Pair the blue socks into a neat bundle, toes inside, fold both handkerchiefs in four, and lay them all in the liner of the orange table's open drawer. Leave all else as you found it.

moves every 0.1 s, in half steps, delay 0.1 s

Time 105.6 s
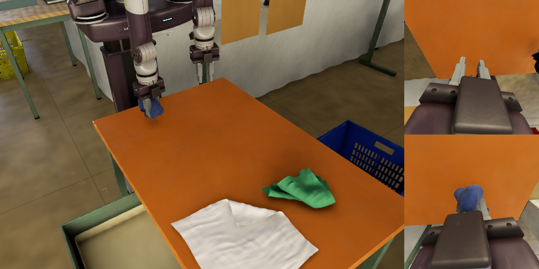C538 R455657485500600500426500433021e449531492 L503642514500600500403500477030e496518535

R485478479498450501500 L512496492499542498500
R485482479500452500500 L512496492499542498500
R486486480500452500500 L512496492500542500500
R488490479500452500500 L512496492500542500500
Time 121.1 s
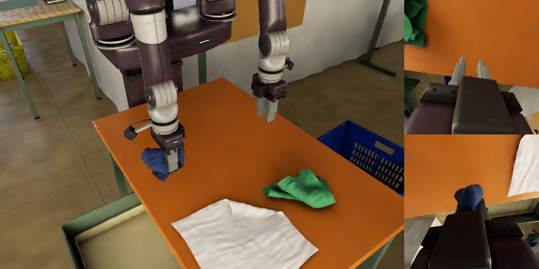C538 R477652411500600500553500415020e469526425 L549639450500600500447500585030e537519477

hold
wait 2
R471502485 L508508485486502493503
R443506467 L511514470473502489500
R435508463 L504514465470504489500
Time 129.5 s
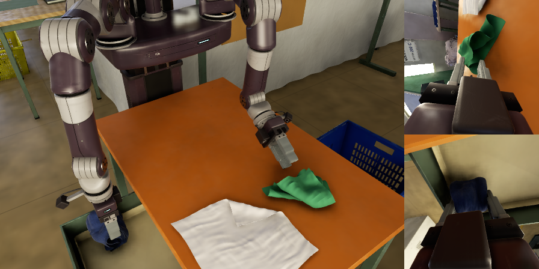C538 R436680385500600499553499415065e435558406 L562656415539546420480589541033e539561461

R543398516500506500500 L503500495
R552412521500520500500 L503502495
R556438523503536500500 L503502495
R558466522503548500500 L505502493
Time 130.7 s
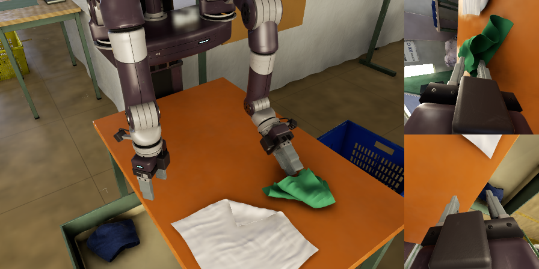C538 R470656397500600499462499407065e461532416 L565658409539546420480589541033e540563461

R556492520502558499500 L503502495
R556490520500558497500 L503502495
R558490522499560498500 L502502496
R558490522500560500500 L502502496
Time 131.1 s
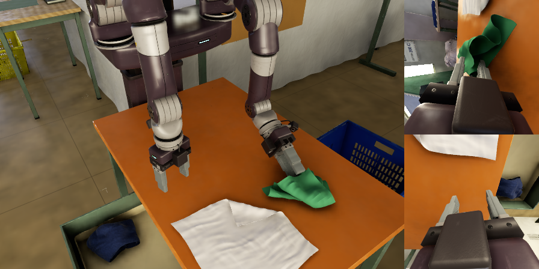C538 R482654401500600500427500432065e469531420 L566659407539546420480589541033e540564461

R562492524502558499500 L503502497
R568492524500558497500 L503500497
R580494529502546499500 L502500496
R594494533502524499500 L502500496
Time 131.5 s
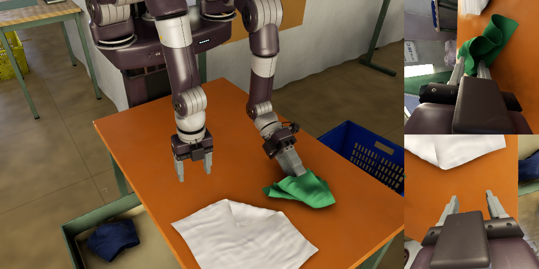C538 R498653406499600500404500471065e481531428 L567660406539546420480589541033e540565461

R594496533 L503500497
R580498529 L502500499
R554498520 L500500497
R523498509
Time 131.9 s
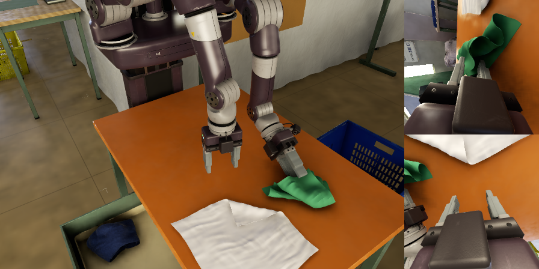C538 R514653411499600500403499474065e488533433 L567661405539546420480589541033e540566461

L498498501
hold
hold
hold
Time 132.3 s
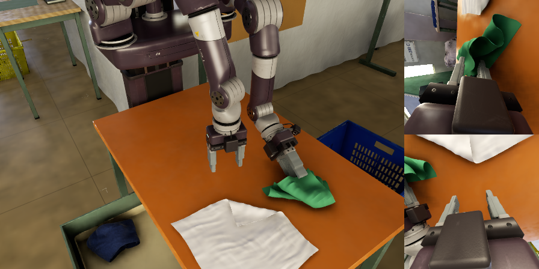C538 R515653412500600500403500474065e490534434 L567661405539546420480589541033e540566461

L498498501499500498495
hold
hold
L498498501500500500495
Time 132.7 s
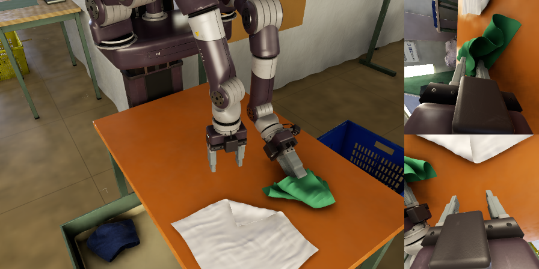C538 R515653412500600500403500474065e490534434 L567661405540545420480589540028e540566461

hold
L498498501500500500495
hold
L500498503500500500495
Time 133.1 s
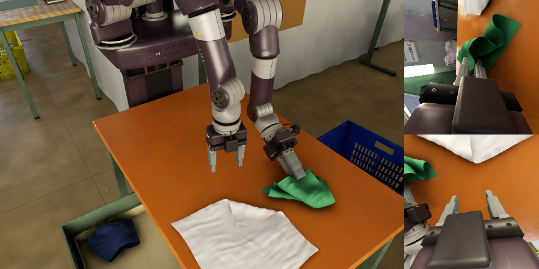C538 R515653412500600500404500474065e490534434 L567661405539545420480589541018e540566461

hold
L498498501500500500496
hold
L498498501500500500497
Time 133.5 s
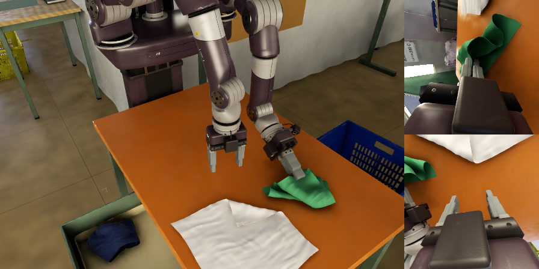C538 R515653412500600500404500474065e490534434 L567661405539545420480589541007e540566461

hold
L500498503500500500497
hold
hold
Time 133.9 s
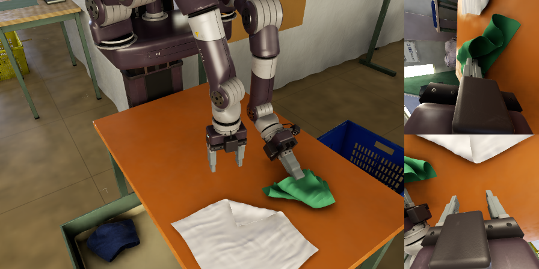C538 R515653411500600500404500474065e490534434 L567661405539545420480589541002e540566461

L500498500500500500504
hold
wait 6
L497496503
hold
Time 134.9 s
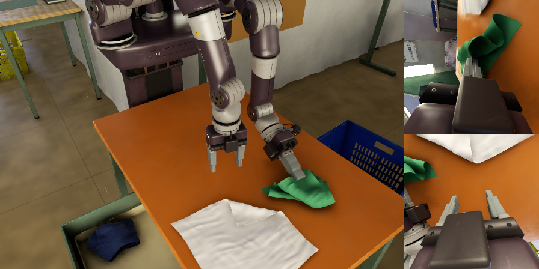C538 R515653411500600500404500474065e490534434 L567661405539546420480589541002e540566461

hold
hold
L501478502509502508500
L504458505521502516500
L511454504527500519500
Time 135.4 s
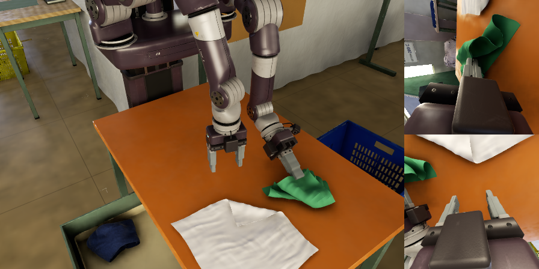C538 R515653411500600501404500474065e490534434 L567658405537550422477586545002e541558462

L514462504530498519500
L518472503530496519500
L523478502530494519500
L524482503531494518500
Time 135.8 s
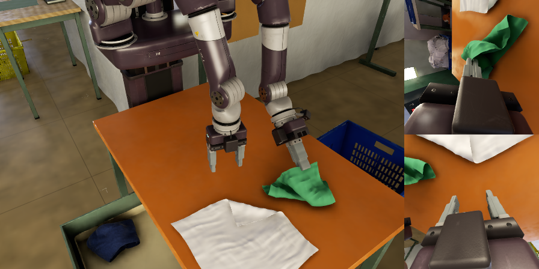C538 R515653412500600500404500474065e490534434 L570652406531567433467574559002e543547464

L523482502531494518500
L521484500530492519500
L523486502528492521500
L524486503530492519500
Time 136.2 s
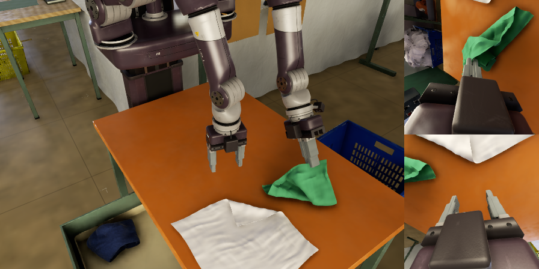C538 R515653412500600500404500474065e490534434 L575648406524584451455554571002e546540466

L522488505528494518500
L514490504519496510500
hold
L497498503
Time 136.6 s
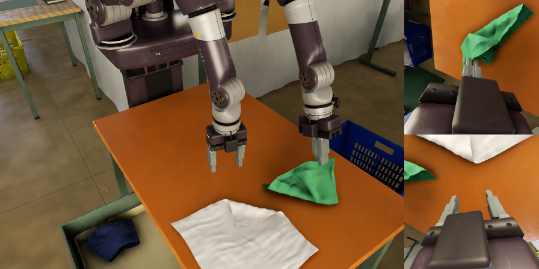C538 R515653411500600500404500474065e490534434 L580646406515594468447535577002e549541467

L497498503500500500500
hold
hold
hold
R524504501500500500463
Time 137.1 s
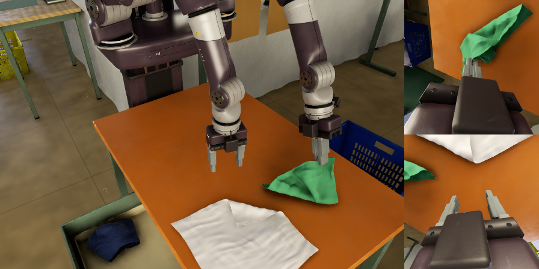C538 R515653412500600500404500474065e490534434 L580646406515594469446534577002e549542467

R550510497500498500500
R570514496
R581516494499496498500
R581516494
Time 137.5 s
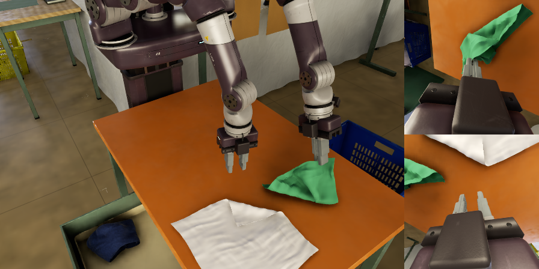C538 R524655411500600501404500473028e494540436 L580646406515594469446534577002e549542467

R577514495499498498500
R564512495499498498500
R549508496
R526502499
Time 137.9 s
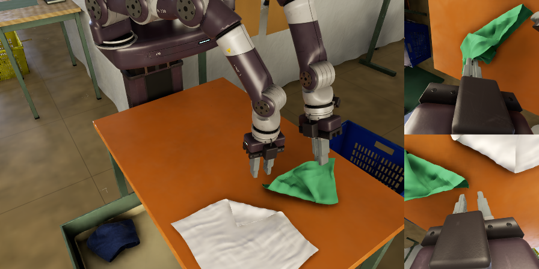C538 R541658409499600500404499471028e500552438 L580646406515594469446534577002e549541467

L498498501
hold
hold
hold
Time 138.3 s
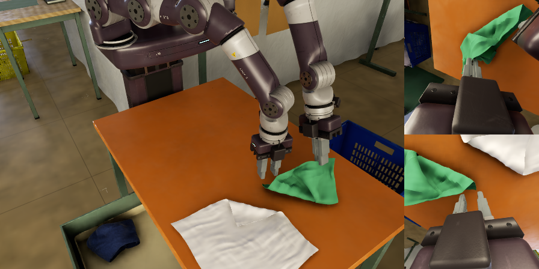C538 R544659409500600500404500471028e501556439 L580646406515594469446534577002e549542467

R502516490
R506530482
R504536483
R501532489
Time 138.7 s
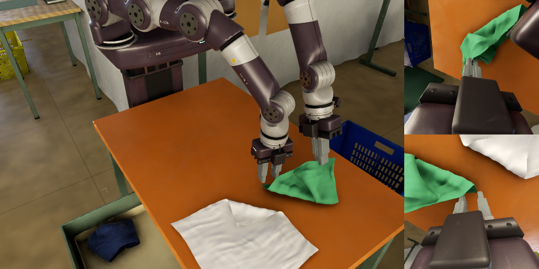C538 R545663406500600500404500471028e500564438 L580646406515594469446534577002e549542467

R500528494
R500524500
R498518501
R497514503
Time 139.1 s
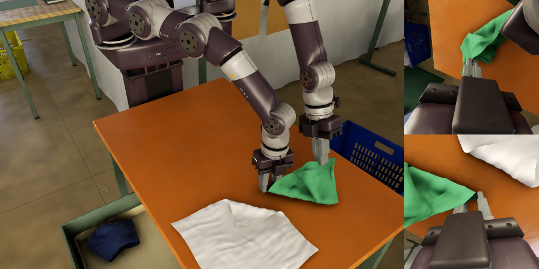C538 R546669405500600500404500471028e500570438 L580646406515594469446534577002e549541467

hold
hold
hold
R497504503501500502495
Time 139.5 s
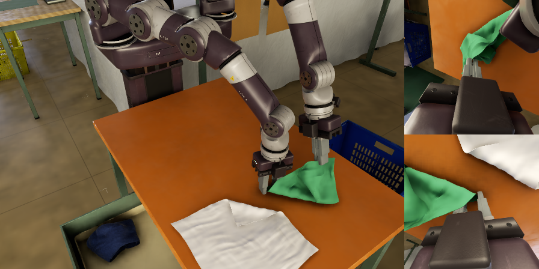C538 R546670405500600500404500471028e500572438 L580646406515594469446534577002e549542467

hold
hold
R494504502500500500495
hold
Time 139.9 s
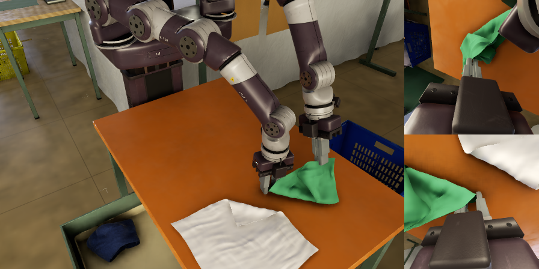C538 R546670405500600500404500471023e499573438 L580646406515594469446534577002e549542467

R494504502498500501495
hold
R494504502501500502496
hold
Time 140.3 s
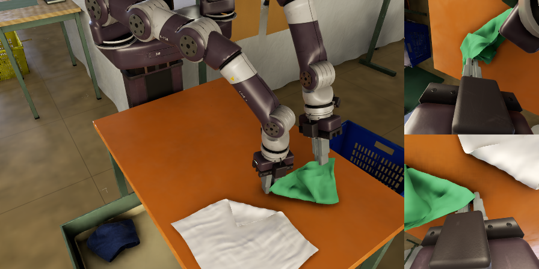C538 R546670405501600500404500471013e500572438 L580646406515594469446534577002e549542467

R493504504500500500497
R493504504498498501500
R494504502500498503497
R495504504
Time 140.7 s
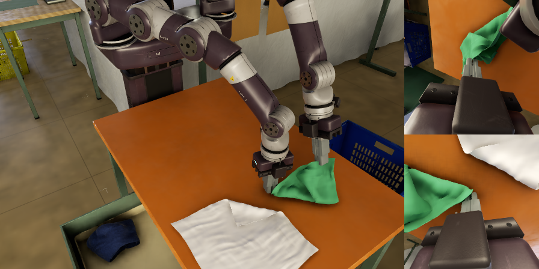C538 R546670405501600500404501470003e499572438 L580646406515594469446534577002e549542467

hold
R495504504500500500504
hold
hold
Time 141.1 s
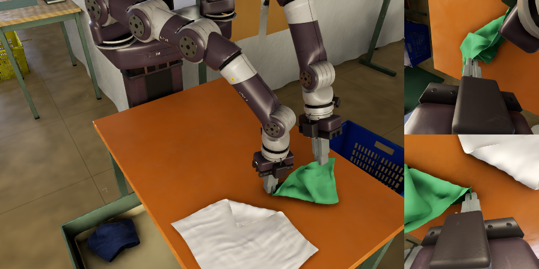C538 R546670405500600500405500470002e499573438 L580646406515594469446534577002e549542467

hold
hold
R488472505500494500500 L493482504515500508500
R481440508500486500500 L486462509529500515500
R472410510500474500500 L473440518533502517500
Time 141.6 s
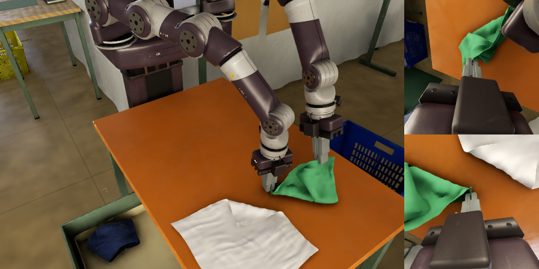C538 R544665405501600500406501466002e500563438 L579643407510597478445524580002e549542467

R460400515501464502500 L459430529530502514500
R453398516501458502500 L449424535523502512500
R447406518500456503500 L444426539515500508500
R447410518500454503500 L443428538510500505500
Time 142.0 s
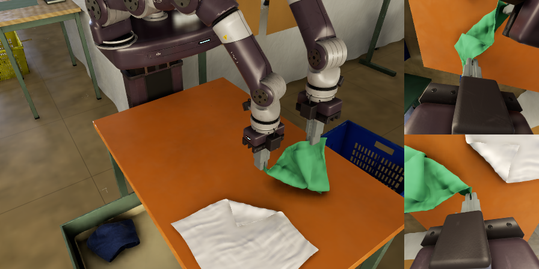C538 R537647408501600500417501444002e497544438 L571630412503600493444507583002e546535467

R449410517500452503500 L441430539508502504500
R449412517501452502500 L441434542507502505500
R447412518501452502500 L437438543505500503500
R445418518500454503500 L432450547505500503500
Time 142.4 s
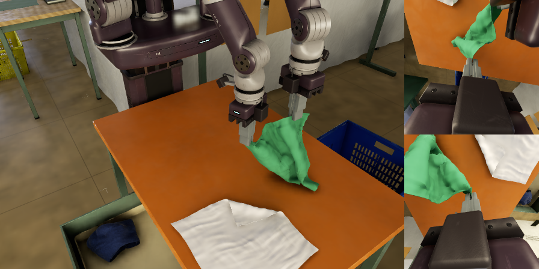C538 R527629411501600500441500420002e490523441 L560617420501600497445503583002e539520473

R440422519500454503500 L428460551
R431438524501452502500 L423474555
R421454528501452502500 L420484554503502500500
R411468531500452503500 L420488554
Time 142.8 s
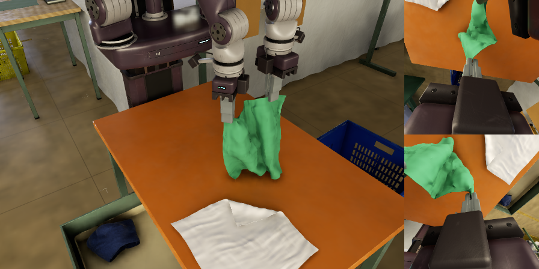C538 R514615415501600500471500404002e479508446 L545610430500600499445501584002e531507480

R404478532500454503500 L420490554
R401484534501454502500 L422492556
R399484536501452502500 L420492557
R401484534500452503500 L422490556
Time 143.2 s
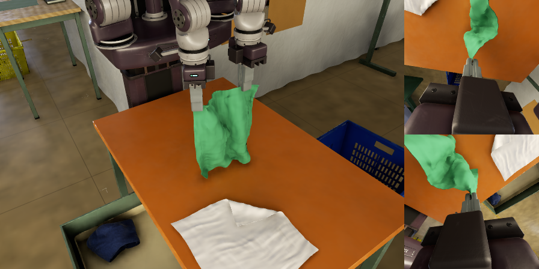C538 R492610423501600500508500400002e464496453 L526608443500600499446501584002e520498489

R399486533500454503500 L422490556
R401486534500454503500 L425492553
R405486533500454503500 L428492551501502502500
R418488530500460503500 L440492543
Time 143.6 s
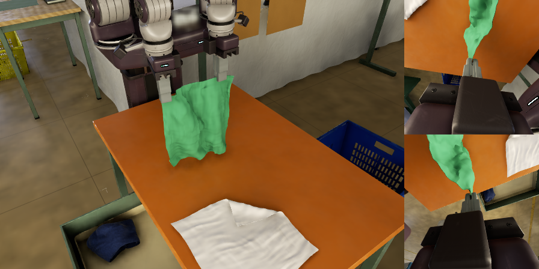C538 R474608428501600500537500407002e455491457 L512606452500600499446501584002e514494494

R436490523500470503500e461490531 L456496535e489494512
R463492515500482503500 L476498521
hold
hold
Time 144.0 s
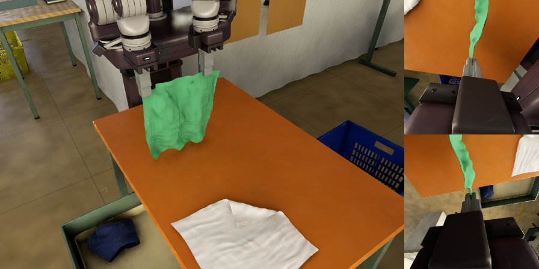C538 R463606432500600500553500415002e447488463 L504606458500600500447500585002e510492498

hold
hold
hold
hold
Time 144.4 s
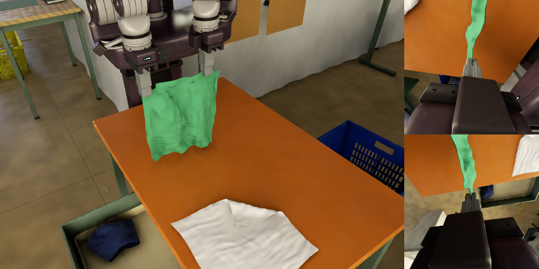C538 R464606432500600500553500415002e447488463 L505606458500600500447500585002e510492498

hold
hold
hold
hold
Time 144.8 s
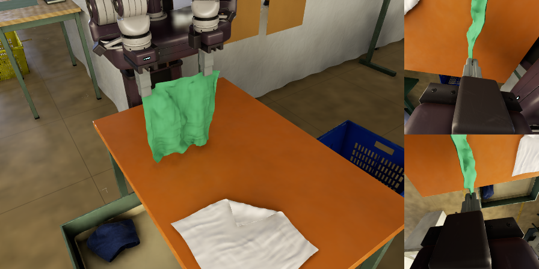C538 R463606432500600500553500415002e447488463 L505606458500600500447500585002e510492498

R498500501
hold
hold
hold
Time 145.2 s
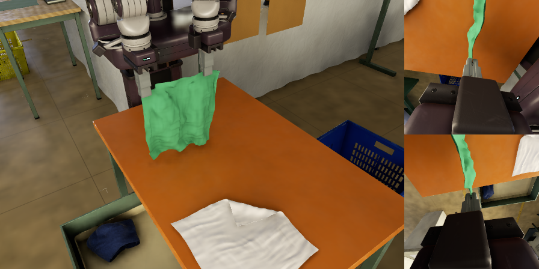C538 R463607432500600500553500415002e447488463 L505606458500600500447500585002e510492498

hold
hold
hold
hold
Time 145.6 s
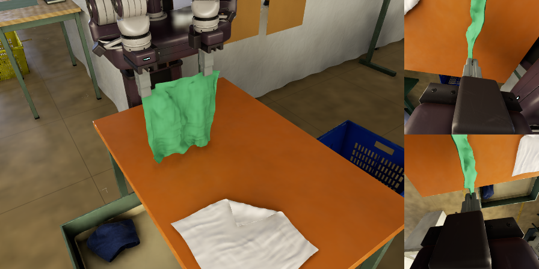C538 R463607432500600500553500415002e447488463 L505606458500600500447500585002e510492498

hold
hold
hold
hold
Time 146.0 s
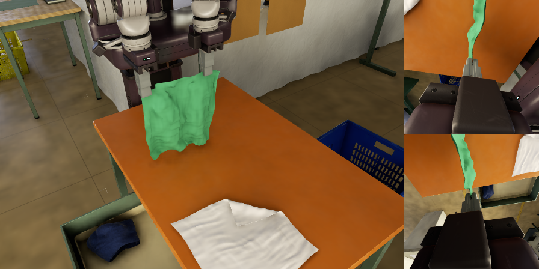C538 R463607432500600500553500415002e447488463 L505606458500600500447500585002e510492498

hold
hold
hold
hold
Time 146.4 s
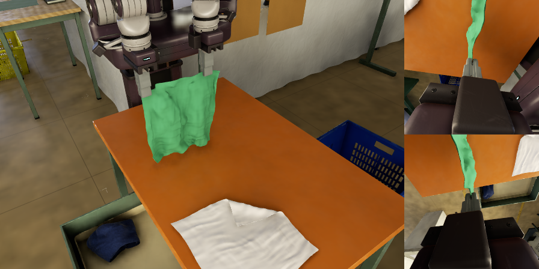C538 R463607432500600500553500415002e447488463 L505606458500600500447500585002e510492498

hold
hold
hold
hold
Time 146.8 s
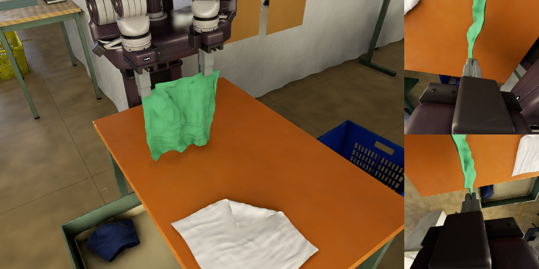C538 R463607432500600500553500415002e447488463 L505606458500600500447500585002e510492498

hold
hold
hold
hold
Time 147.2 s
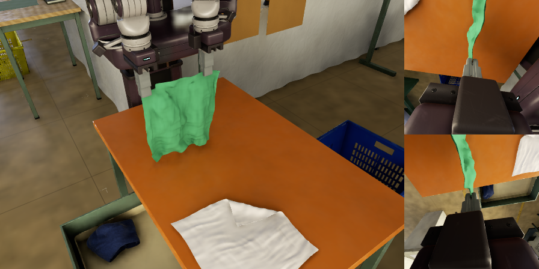C538 R463607432500600500553500415002e447488463 L505606458500600500447500585002e510492498

hold
hold
hold
hold
